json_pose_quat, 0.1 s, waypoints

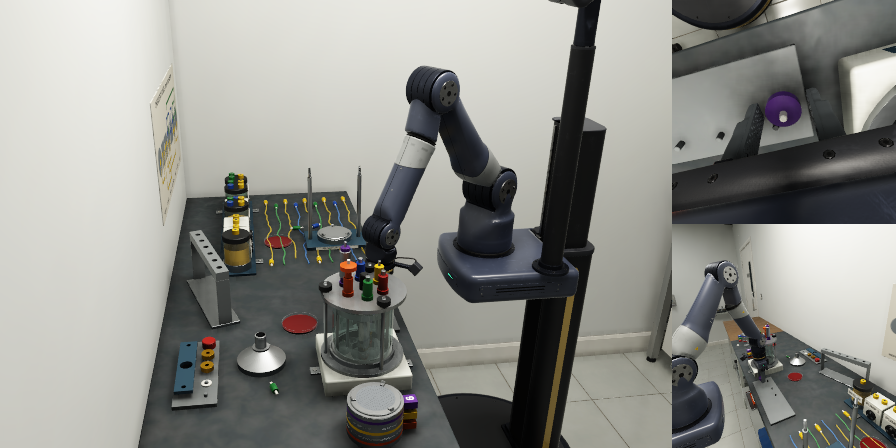R 387 196 884, 0 1 -100, -3 100 1, 47. Base. Camera 673 1534 1713, -12 -91 -39, -99 13 0
{"arm": {"position": [0.387, 0.196, 0.884], "rotation": [0.002, -0.013, 1.000, 0.003], "gripper": 0.047}, "base": [0.000, 0.000, 0.000]}

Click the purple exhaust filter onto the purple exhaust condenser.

{"arm": {"gripper": 0.007}, "base": [0.000, -0.001, 0.001]}
